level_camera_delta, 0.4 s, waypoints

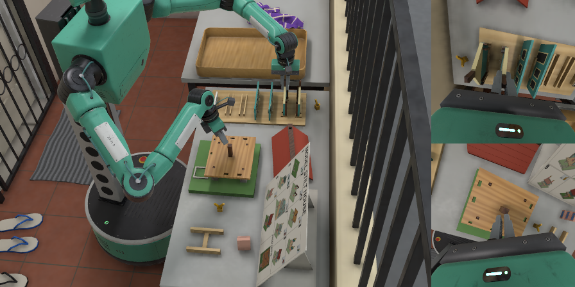R -89 1427 1325, 31 95 -8, 39 -20 -90, 6. L 166 1464 1644, -1 99 -10, -99 0 15, 7. Base. Camera 1595, -6 74 67, 100 8 0

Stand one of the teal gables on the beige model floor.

R493503502488468499494 L493459472500500500493 B500500500
